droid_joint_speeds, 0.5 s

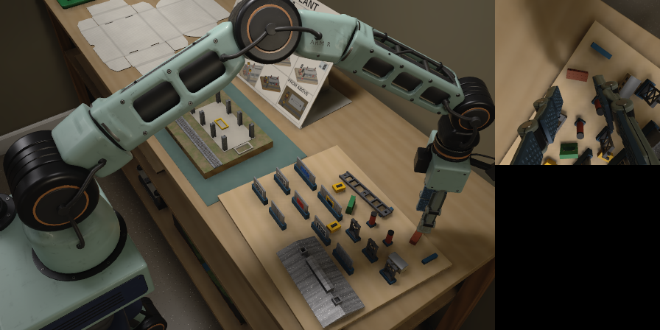R joints 4 63 -34 64 34 62 8, 627 -226 98, 0 0 -100, -72 -70 0, 43. Torso joints 423. Base. Camera 22 -524 871, 37 58 -73, 83 -55 -2

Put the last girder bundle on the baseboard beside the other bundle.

[-0.04, 0.03, -0.10, -0.01, 0.09, 0.03, 0.56, 0.69, 0.000, 0.000, 0.000, 0.000]
